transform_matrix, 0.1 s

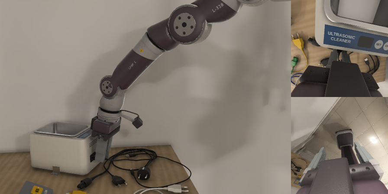R 409 64 262, 0 0 -100, 0 -100 0, 94. L 52 743 55, -2 20 -98, 99 14 1, 18. Camera -633 259 415, 88 43 -21, 44 -90 0
right matrix: 1.000 0.000 -0.001 0.409 0.000 -1.000 0.000 0.064 -0.001 0.000 -1.000 0.262; gripper: 0.094
left matrix: -0.142 0.990 -0.023 0.052 0.968 0.143 0.204 0.743 0.205 0.007 -0.979 0.055; gripper: 0.018

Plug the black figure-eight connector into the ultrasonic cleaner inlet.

right matrix: 1.000 0.001 -0.001 0.409 0.001 -1.000 -0.001 0.065 -0.001 0.001 -1.000 0.262
left matrix: -0.143 0.989 -0.027 0.050 0.963 0.145 0.227 0.755 0.229 0.007 -0.973 0.056; gripper: 0.000
